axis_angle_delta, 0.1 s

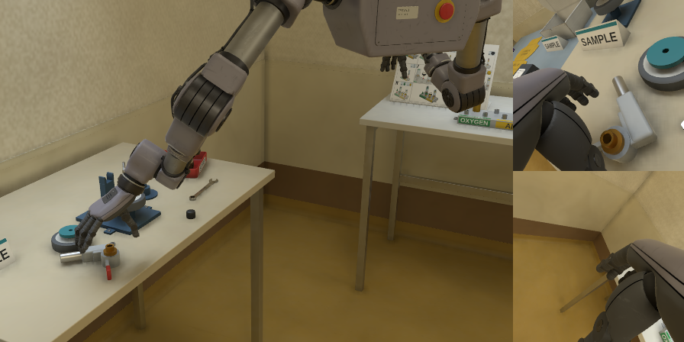R 522 -339 325, 0 0 -100, 100 0 0, 96, tips 15 -12 123, 26 105 124, 5 106 125, -16 106 122, -40 102 103. L 163 642 67, 0 0 -100, 8 -100 0, 96, tips 15 18 120, 27 -111 121, 5 -112 122, -17 -112 118, -41 -108 99. Base. Camera -1126 723 737, 88 -31 -37, -33 -94 0

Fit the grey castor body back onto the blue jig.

right position: 0.0 0.0 0.0
left position: 0.0 0.0 -0.1; rotation: 0.52 0.46 0.72 0.1; thumb: 0.0 -0.2 0.1; index: 0.0 0.3 0.1; middle: 0.0 0.3 0.1; ring: 0.0 0.1 0.1; little: 0.0 0.1 0.1
base: 0.0 0.0 0.0
